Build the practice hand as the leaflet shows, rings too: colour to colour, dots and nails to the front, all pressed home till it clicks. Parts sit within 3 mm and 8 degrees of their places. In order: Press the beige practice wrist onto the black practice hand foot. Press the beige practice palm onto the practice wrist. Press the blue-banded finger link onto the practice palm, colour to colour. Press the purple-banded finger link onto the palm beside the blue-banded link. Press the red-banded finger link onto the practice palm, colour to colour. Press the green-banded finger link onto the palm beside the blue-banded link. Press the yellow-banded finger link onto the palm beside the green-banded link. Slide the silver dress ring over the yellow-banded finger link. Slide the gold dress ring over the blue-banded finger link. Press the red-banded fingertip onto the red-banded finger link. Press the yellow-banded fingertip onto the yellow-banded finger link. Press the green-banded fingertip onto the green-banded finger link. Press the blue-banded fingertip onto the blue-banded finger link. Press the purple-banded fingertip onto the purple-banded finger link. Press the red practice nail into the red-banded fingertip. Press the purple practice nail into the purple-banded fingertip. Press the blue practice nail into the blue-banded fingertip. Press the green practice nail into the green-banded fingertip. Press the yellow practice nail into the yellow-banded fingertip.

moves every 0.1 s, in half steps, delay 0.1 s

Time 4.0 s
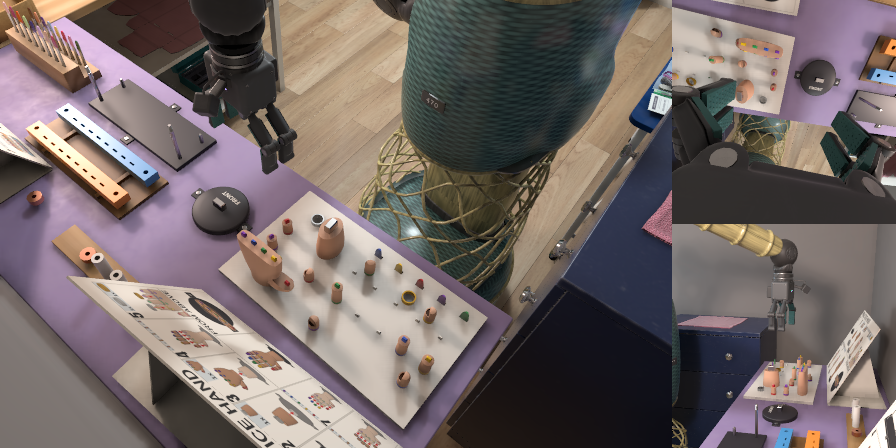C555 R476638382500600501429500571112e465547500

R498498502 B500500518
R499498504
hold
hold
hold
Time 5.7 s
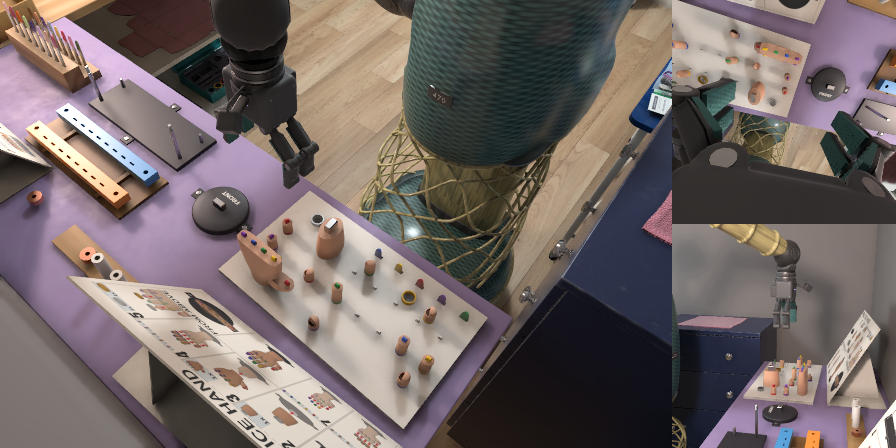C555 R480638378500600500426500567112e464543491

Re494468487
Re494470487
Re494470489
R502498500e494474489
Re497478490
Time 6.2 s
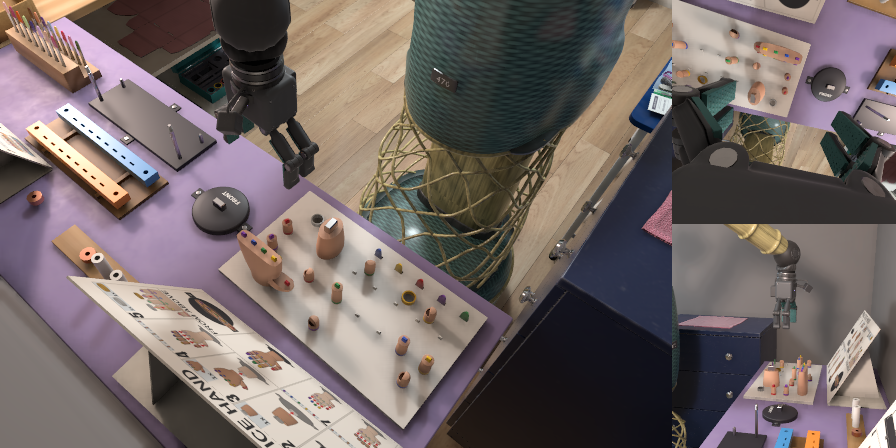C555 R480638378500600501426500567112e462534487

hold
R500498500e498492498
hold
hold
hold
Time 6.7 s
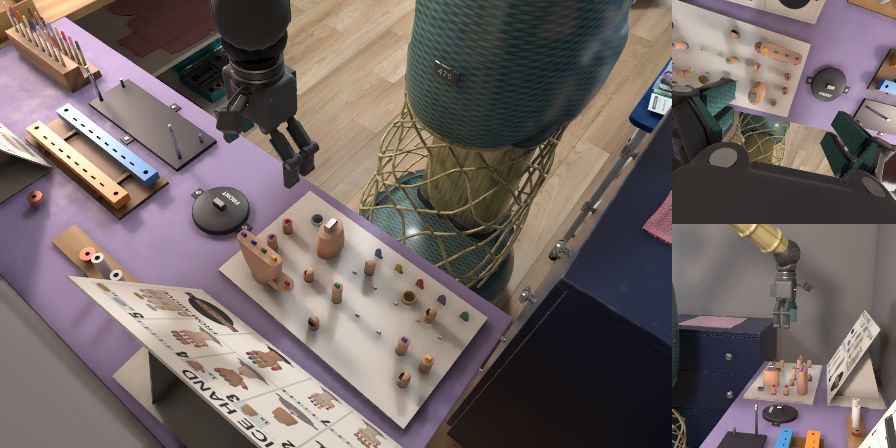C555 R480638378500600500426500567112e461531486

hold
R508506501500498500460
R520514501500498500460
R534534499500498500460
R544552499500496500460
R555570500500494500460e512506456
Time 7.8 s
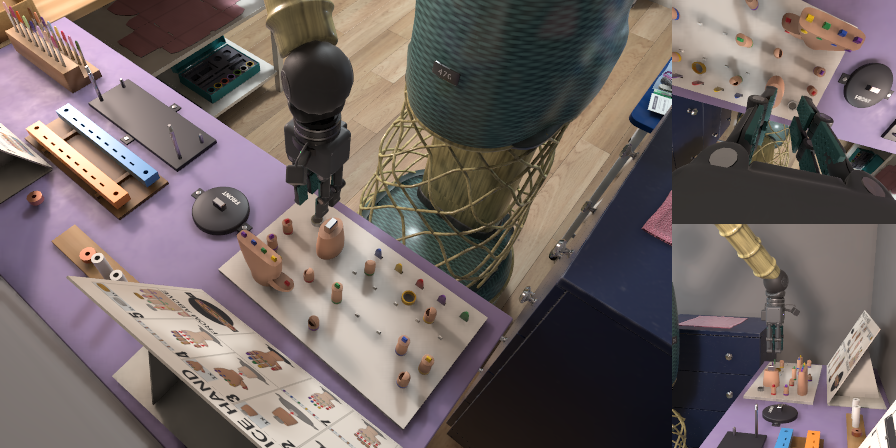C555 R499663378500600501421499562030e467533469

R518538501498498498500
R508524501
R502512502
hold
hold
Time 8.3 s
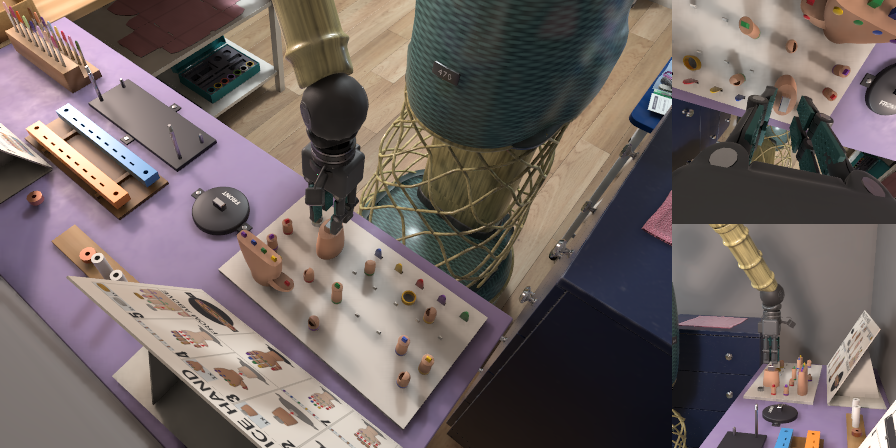C555 R504673378500600500421500561030e469535462

hold
hold
R500506500
R500514500500498500500
R500524502
R500528502
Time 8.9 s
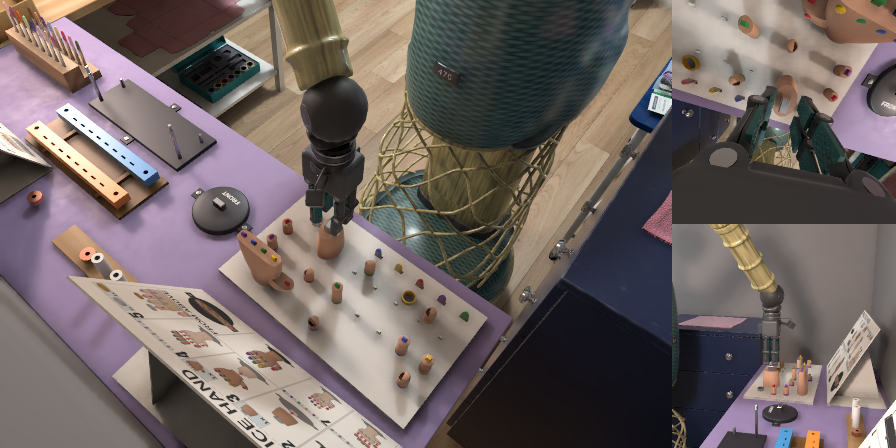C555 R504674378500600500420500560030e469536461

R500524500
R500516500e496508488
Re495506495
R500502500
hold
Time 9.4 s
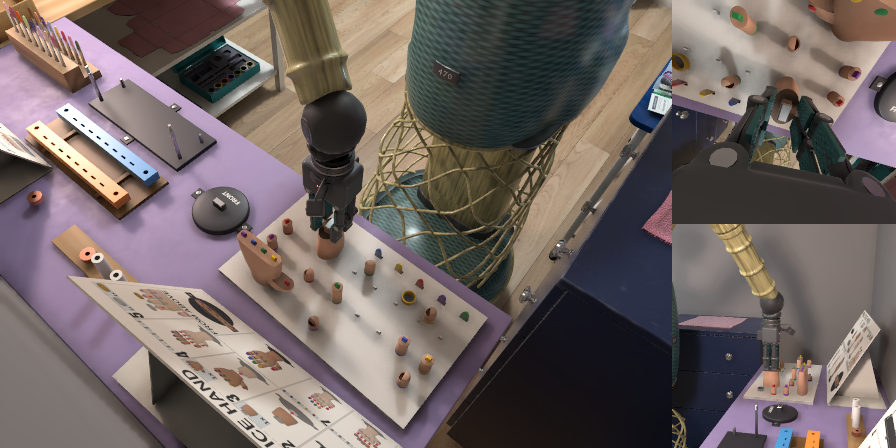C555 R504680378501600500420500560030e469538458

hold
R500498500500500500470
hold
hold
hold
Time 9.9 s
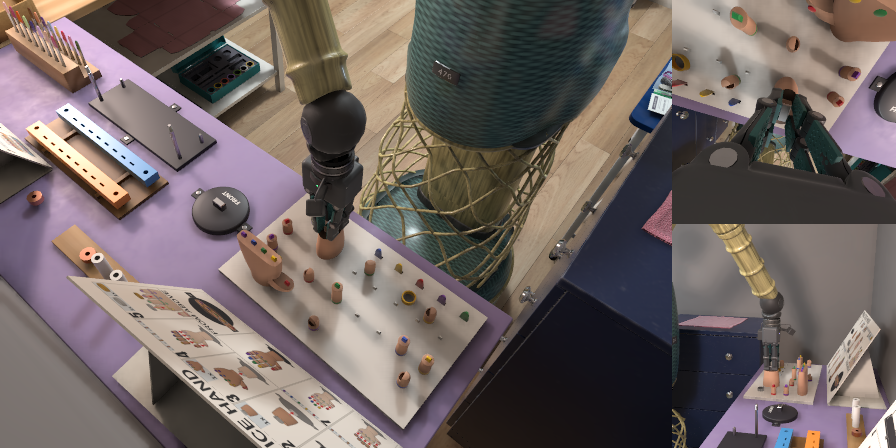C555 R504679378501600500420500560011e469538458

R500494500
R500480500
R496464501500498500500
R492452503500492500500
R479448509500482500500e471498547
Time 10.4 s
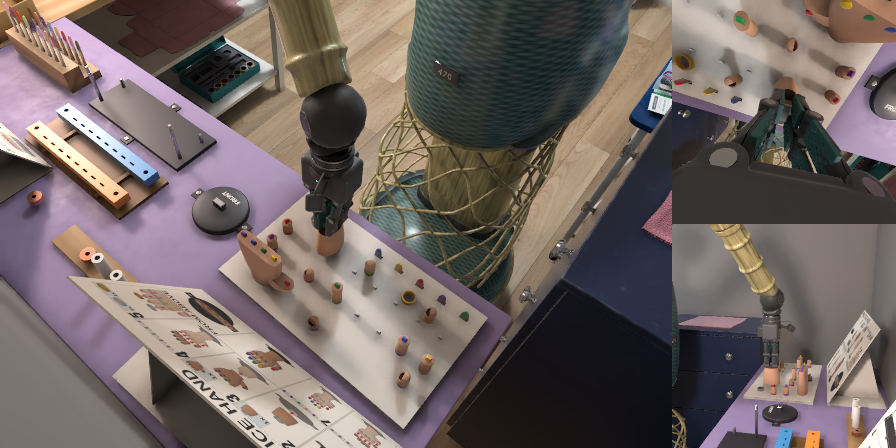C555 R503675378500600500420500559011e469536460

R460450516500466500500e448508560
R439460523502450500500e429524569
R422474530500436500500e416540575
R410484536500426500500e409552580
R405494539500422502500e413558578
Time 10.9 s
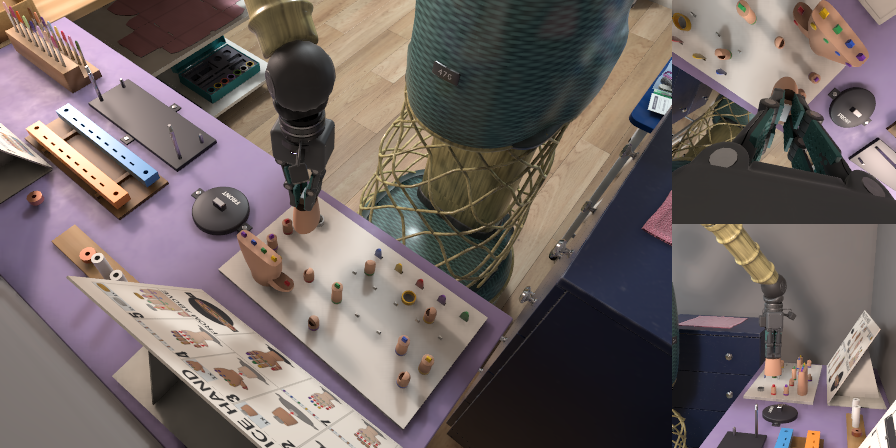C555 R490664383501600500403501526011e454540478

R404504537500422502500e422562574
R406512536500422502500e430564571
R410516536500424502500e439564566
R414520533500428500500e448560560
R425522527502436500500e459554549
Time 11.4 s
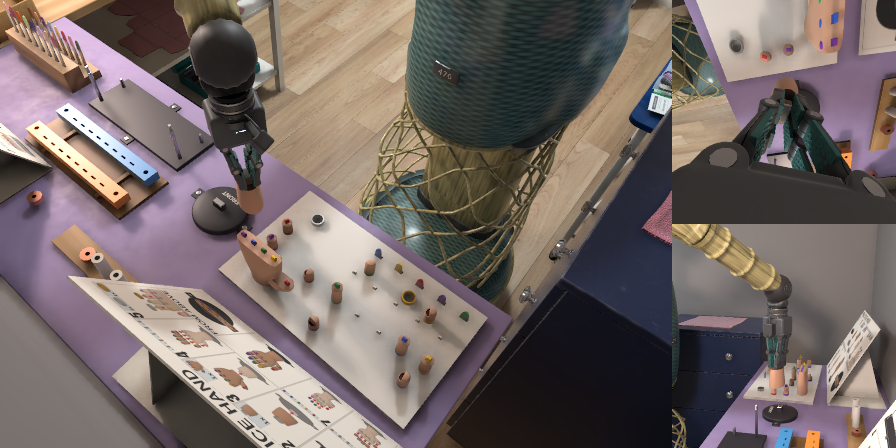C555 R465665393500600500411500455011e432557498

R441524523500450502500e469544535
R462526516500466502500
R481522507500482502500
R494516501
hold
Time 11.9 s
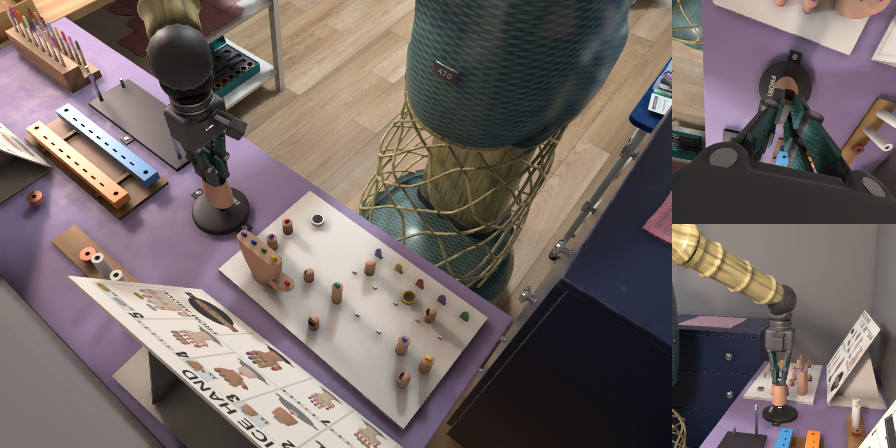C555 R450671399501600500436501423011e425568507

R502500500500500500500
hold
hold
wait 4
R502502498
R500506498
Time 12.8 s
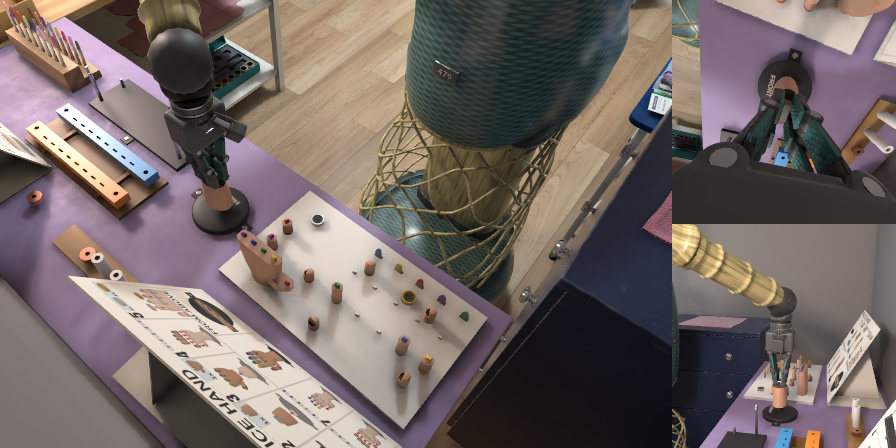C555 R450672399500600500436501423011e425568507

R500508498
R500508500
R502510500
R502510500
hold
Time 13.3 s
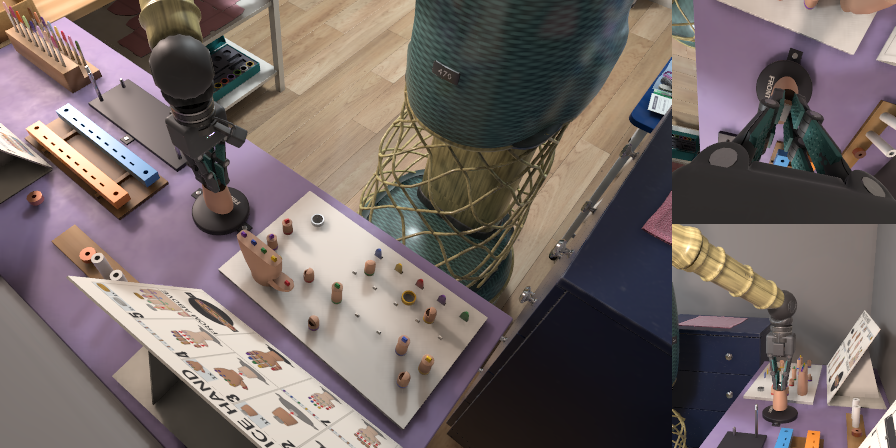C555 R450675398500600500436501423011e424569506

hold
hold
R500508500
R500518500
R500520500
R502516500e493512497
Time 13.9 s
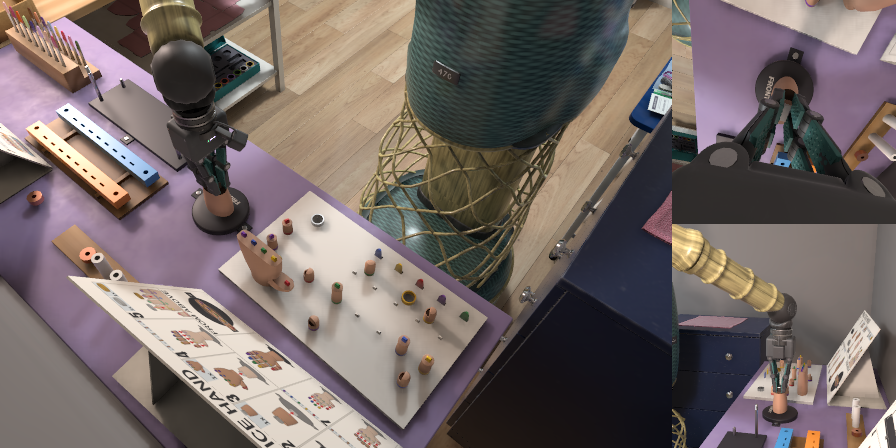C555 R450677398500600500436500423011e424569505

R502518500
R502524500
R502526500
R502524500
R502516500
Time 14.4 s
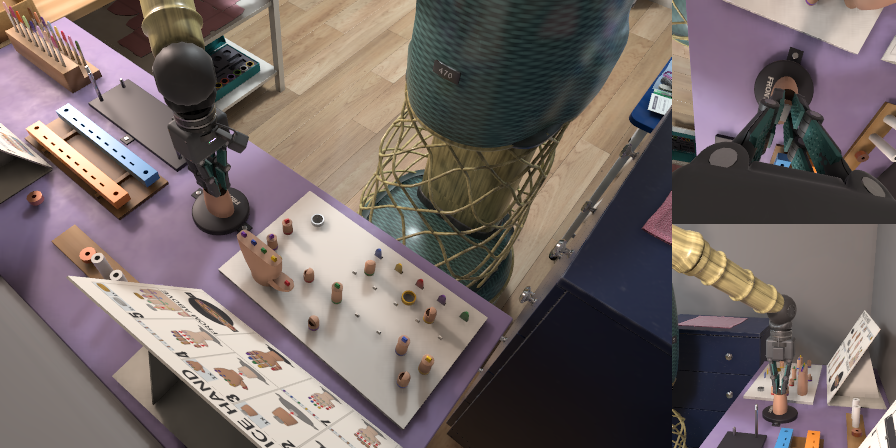C555 R450678398500600500436500423011e424570504

R502506500
R502502500
R502498500
hold
R502496500
hold
hold
R502498500500500500500
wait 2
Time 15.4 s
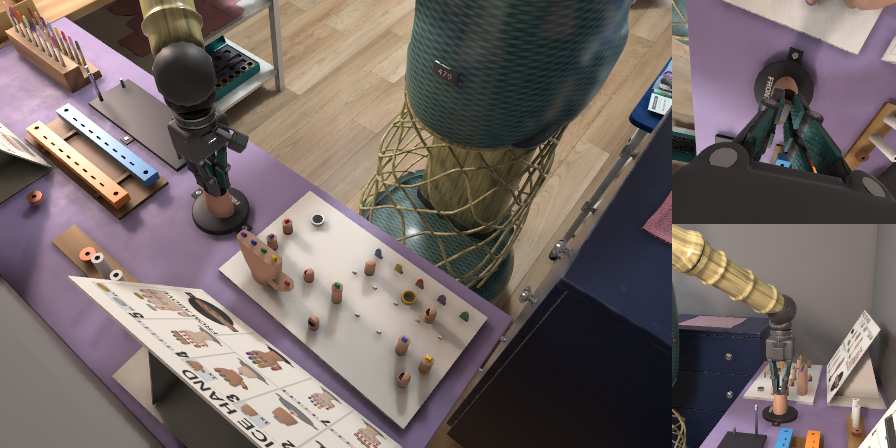C555 R450678398500600500436500423011e424570505

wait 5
R502500500500500500534
hold
hold
R500500500
R500496500
R500484500
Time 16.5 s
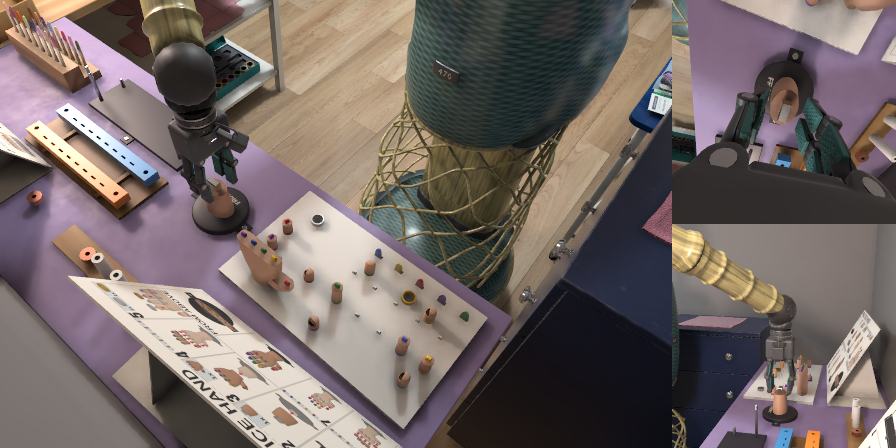C555 R450678398500600500436500423046e424570505

R502470498
R508462489
R518460475
R533464451e516484455
R544466431e520484432
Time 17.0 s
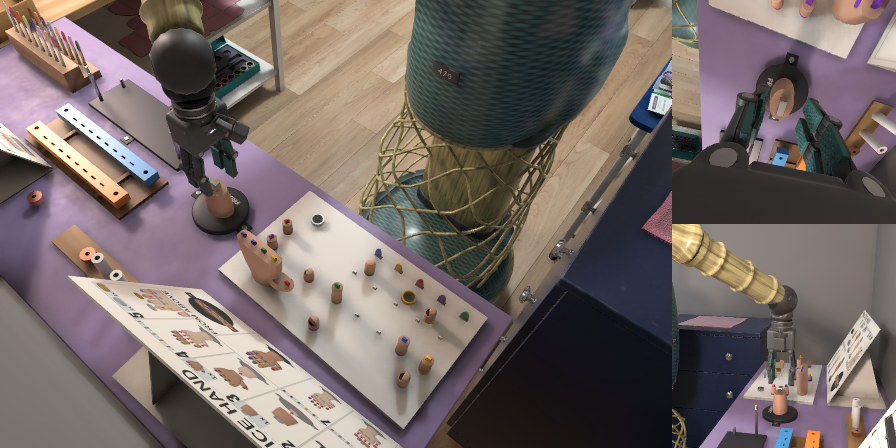C555 R452670396500600500436500423046e426566504

R554474417502502500500e527482413
R558480412e530484406
R558490412
R555496419498502498500
R545506433
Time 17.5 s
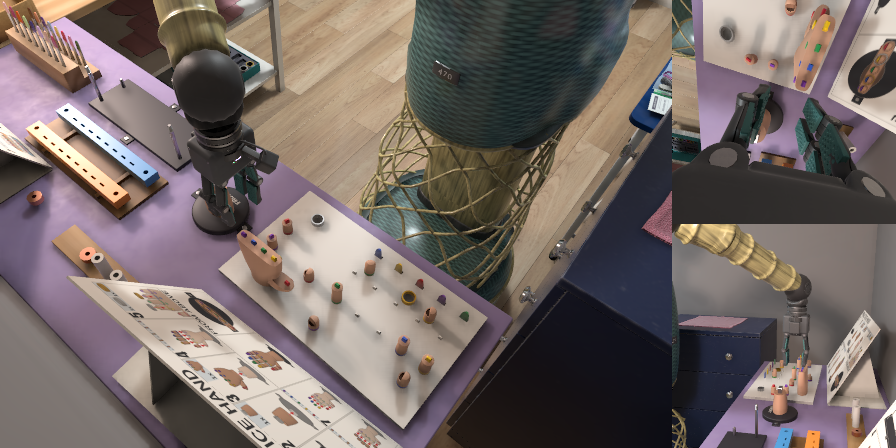C555 R466664375500600501436501424045e434562481

R535510448e518506445
R522514468e509510464
R511514482e503508479
Re501504494
hold
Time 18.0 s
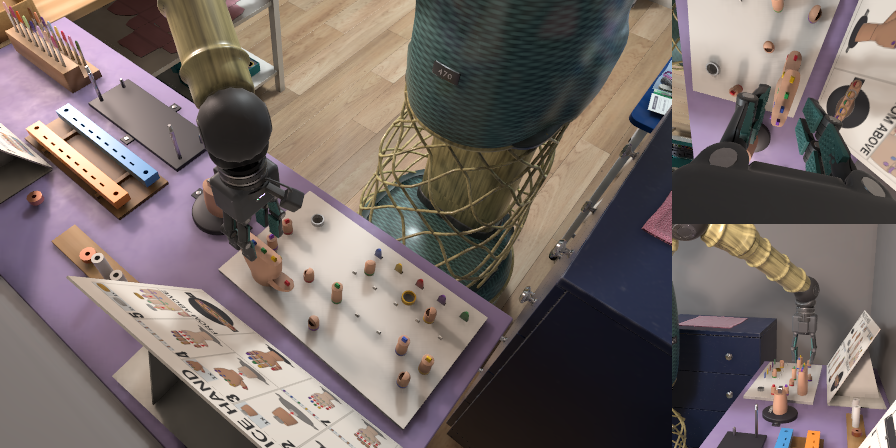C555 R474667362501600501435501424046e438563467

hold
R500500500
hold
hold
R500500502
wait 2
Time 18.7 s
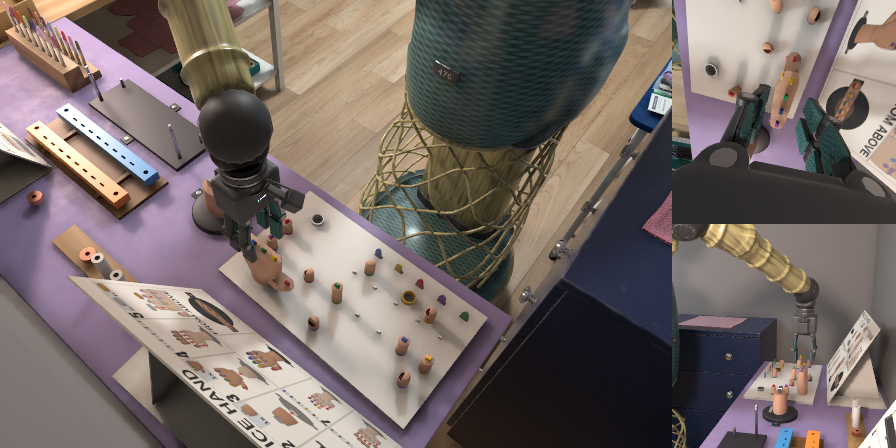C555 R474667362501600500435501424046e438563467

R500502500
R500510500
R502522502500500502500
R502536502
R502544502e492522487
R500536500
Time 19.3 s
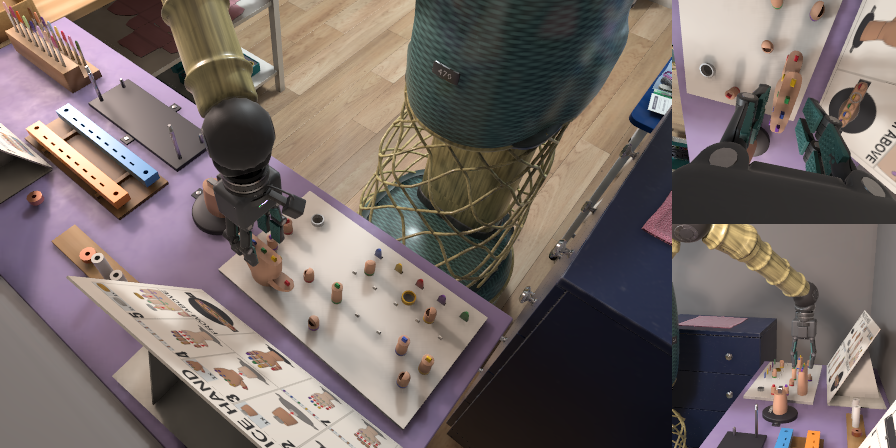C555 R475671363500600500435500424046e439564466

R498524500
R500510500
hold
hold
hold
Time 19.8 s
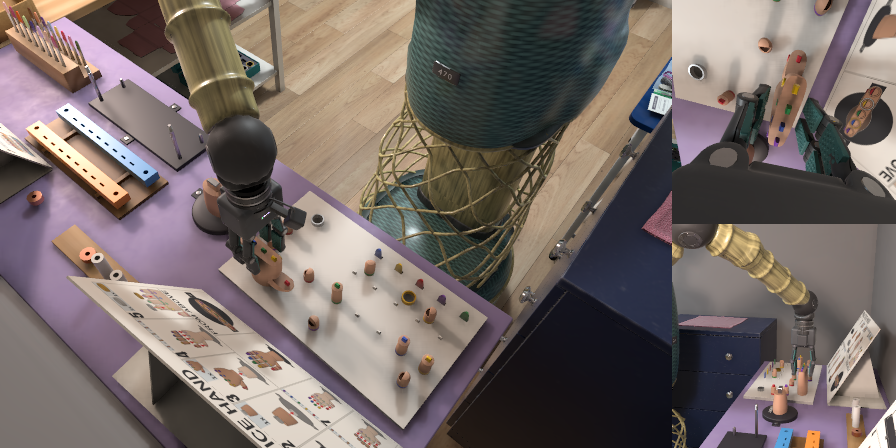C555 R474677363500600500435500424046e437567464

R500500500500500500460
R502500500500500500460
R502500500500500500460
R500500500500500500473
hold
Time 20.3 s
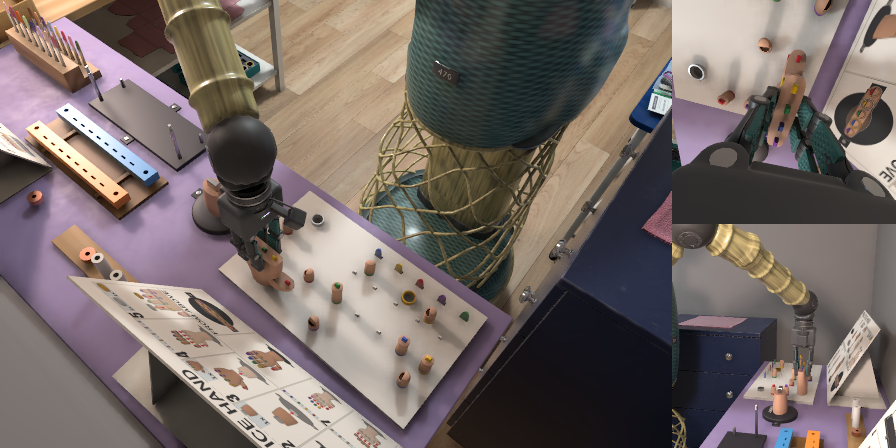C555 R475677363500600500435500424027e437567464

hold
R500492500
R500480500
R500460502
R499442504
R492432513e497476537
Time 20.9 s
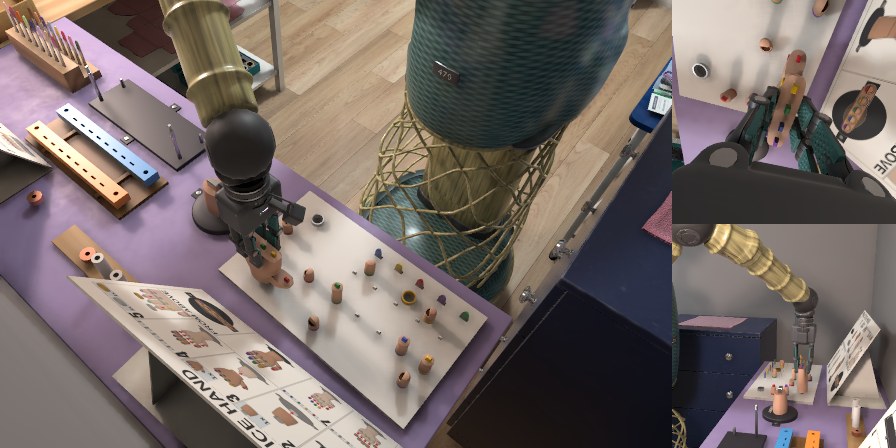C555 R474673363500600500435500424027e438565466

R482432529e490480552
R467436547e484480571
R457444565e481484586
R451456576502498500500e478490594
R446468583502498500500e476498599
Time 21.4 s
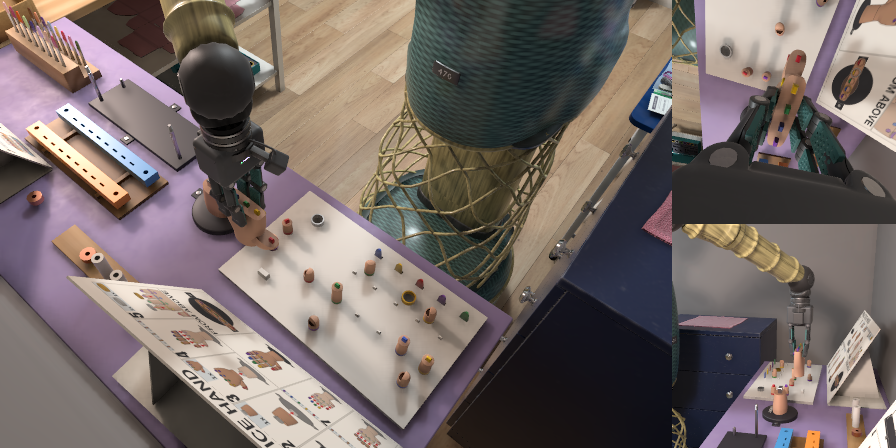C555 R468656373500600500435500424027e435559482

R446478583e476506597
R449488578502498500500
R455500565
R465508552
R477514536
